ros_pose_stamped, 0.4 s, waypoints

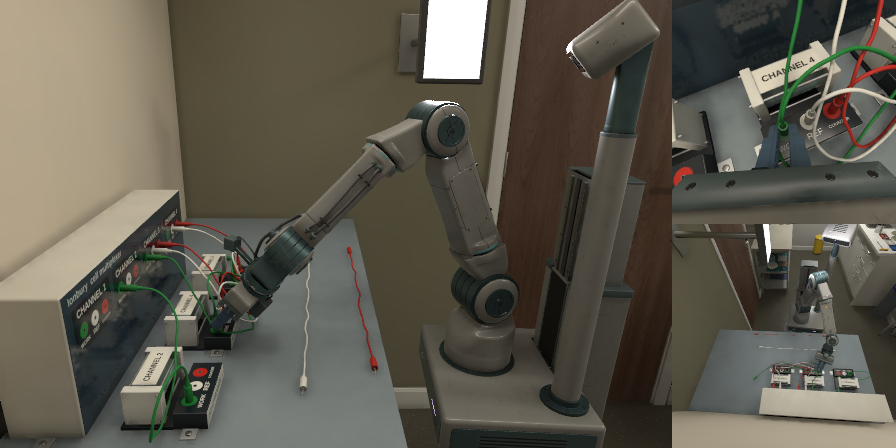R 603 139 51, 64 -17 -75, -26 -97 -1, 11. Base. Camera 344 945 530, 4 -95 -32, -100 -5 2
pose: {position: {x: 0.6026, y: 0.1389, z: 0.0511}, orientation: {x: 0.927, y: -0.123, z: 0.352, w: 0.043}}
gripper: {position: 0.0109}
base: {forward: 0.0000, left: 0.0000, turn_left: 0.000}

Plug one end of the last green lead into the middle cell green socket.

pose: {position: {x: 0.6036, y: 0.1390, z: 0.0520}, orientation: {x: 0.927, y: -0.122, z: 0.352, w: 0.042}}
gripper: {position: 0.0259}
base: {forward: -0.0001, left: 0.0000, turn_left: 0.000}
